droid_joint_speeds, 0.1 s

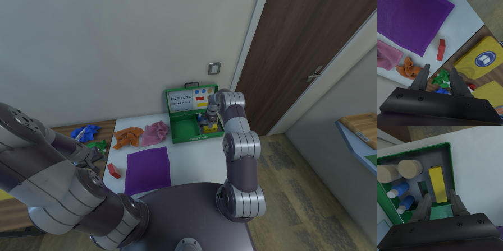R joints 7 52 16 66 0 46 -98, 564 -247 129, 0 0 -100, -100 -3 0, 45. L joints 39 17 6 132 10 13 -20, 329 395 228, 20 11 -97, -48 88 0, 50. Torso joints 728. Base. Head -9 52. Camera 18 -11 837, 61 -9 -78, -15 -99 0

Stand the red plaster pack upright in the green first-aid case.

[0.09, -0.46, 0.15, 0.45, 0.00, -0.15, 0.53, 0.52, 0.01, -0.03, 0.31, -0.06, 0.76, -0.32, -0.77, 0.49, 0.000, 0.000, 0.000, 0.00, 0.00, 0.00]
